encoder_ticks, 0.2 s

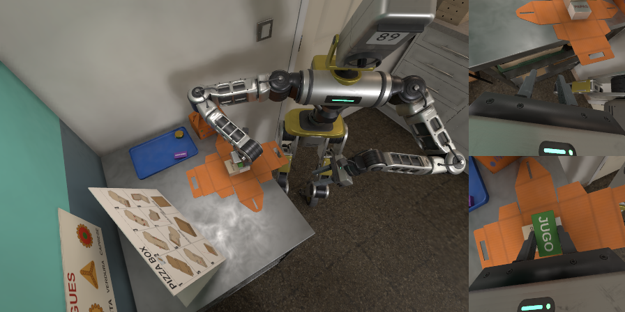R joints 68 81 -81 131 91 -110 -153, 220 -355 931, -44 -23 -87, -42 91 -3, 41. L joints 49 38 -72 130 -116 56 -6, 293 -40 926, 2 -72 -69, -100 -2 0, 40. Torso joints 420. Base. Camera 723 -297 1696, -55 -9 -83, -11 99 -4
2821,2968,1130,3534,3080,793,308,41,2611,2479,1224,3528,728,2690,1984,40,420,0,0,2048

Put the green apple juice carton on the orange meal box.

2835,2950,1099,3534,3082,808,298,36,2609,2480,1223,3527,726,2688,1982,40,422,0,0,2048
